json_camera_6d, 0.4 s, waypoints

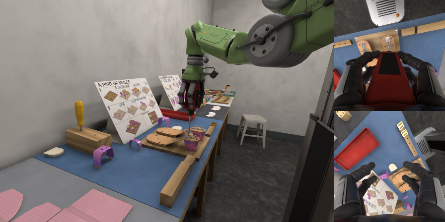R 152 -162 958, -4 97 26, 51 24 -82, 62, tips 18 -39 147, 18 39 147, -18 39 147, -18 -39 146. L 94 -24 662, -5 97 25, -60 17 -78, 35, tips 18 24 146, 18 -26 146, -18 -26 146, -18 24 146. Base. Camera 347, 4 -97 -26
{"right": {"position": [0.152, -0.162, 0.958], "rotation": [0.858, -0.095, 0.505, 0.512, 0.241, -0.825], "gripper": 0.062, "thumb": [0.018, -0.039, 0.147], "index": [0.018, 0.039, 0.147], "middle": [-0.018, 0.039, 0.147], "ring": [-0.018, -0.039, 0.146]}, "left": {"position": [0.094, -0.024, 0.662], "rotation": [0.798, 0.194, -0.571, -0.600, 0.170, -0.781], "gripper": 0.035, "thumb": [0.018, 0.024, 0.146], "index": [0.018, -0.026, 0.146], "middle": [-0.018, -0.026, 0.146], "ring": [-0.018, 0.024, 0.146]}, "base": [0.000, 0.000, 0.000]}

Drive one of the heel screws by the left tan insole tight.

{"right": {"position": [0.151, -0.162, 0.958], "rotation": [0.858, -0.097, 0.505, 0.512, 0.240, -0.825], "gripper": 0.062, "thumb": [0.018, -0.039, 0.147], "index": [0.018, 0.039, 0.147], "middle": [-0.018, 0.039, 0.147], "ring": [-0.018, -0.040, 0.146]}, "left": {"position": [0.095, -0.016, 0.663], "rotation": [0.798, 0.190, -0.573, -0.601, 0.171, -0.781], "gripper": 0.020, "thumb": [0.019, -0.015, 0.124], "index": [0.018, 0.027, 0.111], "middle": [-0.018, 0.026, 0.112], "ring": [-0.018, -0.027, 0.112]}, "base": [0.000, 0.000, 0.000]}
